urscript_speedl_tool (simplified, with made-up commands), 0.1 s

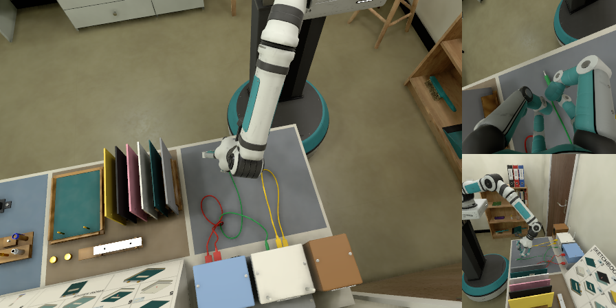R -50 853 392, -25 82 52, 35 57 -74, 36, tips 0 21 118, 26 -8 108, 17 23 147, -17 23 146, -26 -8 108. Base. Camera 927, -3 91 40, 100 4 0

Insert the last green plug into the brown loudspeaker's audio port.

speedl(in_tool([0.002, 0.032, 0.076, 0.01, 0.11, 0.16]), a=5)
rq_move(196)
set_thumb([0.000, 0.000, 0.000])
set_index([0.000, 0.000, 0.000])
set_middle([0.000, 0.000, 0.000])
set_ring([0.000, 0.000, 0.000])
set_little([0.000, 0.000, 0.000])
set_base([0.000, 0.000, 0.00])
